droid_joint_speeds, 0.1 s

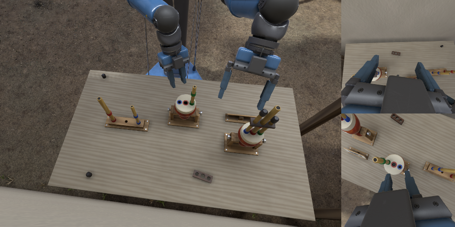R joints -37 10 94 -2 -81 5, 486 79 273, 33 21 -92, 53 -85 0, 34. L joints 10 16 108 15 -87 -20, 629 258 425, 63 -15 -77, -23 -97 0, 94. Torso joints 845. Base. Camera 911 112 881, -43 -7 -90, -12 99 -2

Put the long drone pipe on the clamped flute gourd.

[0.39, -0.07, -0.23, 0.03, 0.07, 0.00, 0.64, 0.00, -0.02, 0.04, 0.00, -0.02, 0.00, 0.00, 0.000, 0.000, 0.000, 0.00]
